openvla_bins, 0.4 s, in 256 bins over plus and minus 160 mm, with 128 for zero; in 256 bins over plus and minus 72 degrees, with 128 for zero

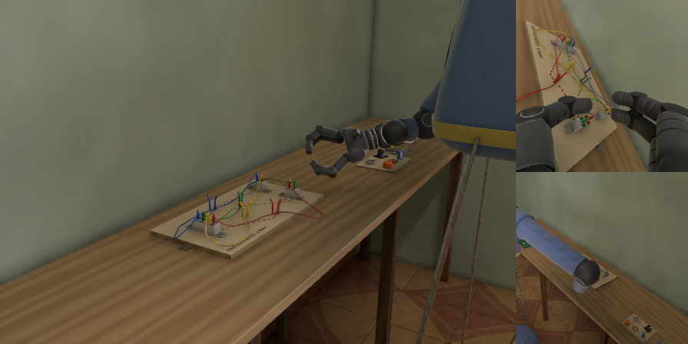R 151 -45 1599, -96 27 6, -21 -86 46, 28, tips 0 -26 159, 15 24 160, -15 25 160. Base. Camera 604, 0 -95 -31

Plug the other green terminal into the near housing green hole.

118 111 113 188 102 111 47 128 128 128 128 128 128 128 128 128 128 128 128
